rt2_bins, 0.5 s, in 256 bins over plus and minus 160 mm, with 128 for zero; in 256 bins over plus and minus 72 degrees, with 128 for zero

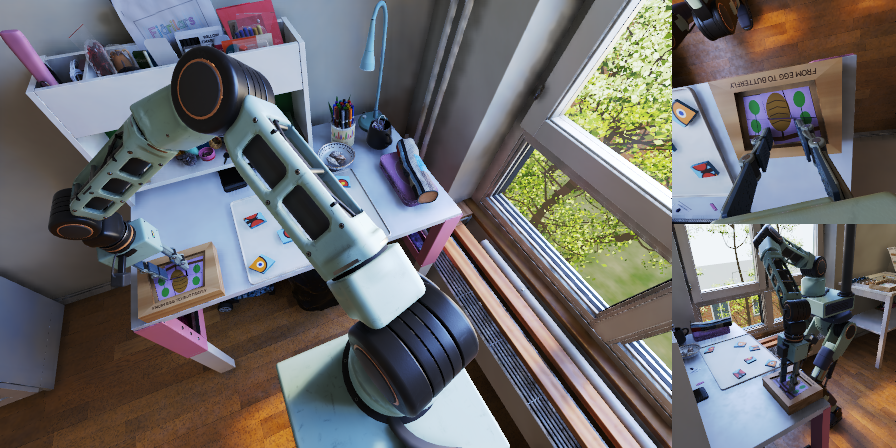R 450 367 60, 11 -11 -99, -9 99 -12, 41. Base. Head -22 55. Camera -13 108 729, 53 -21 -82, -37 -93 0

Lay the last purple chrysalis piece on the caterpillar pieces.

0 131 125 125 138 140 129 184 128 128 128 128 128
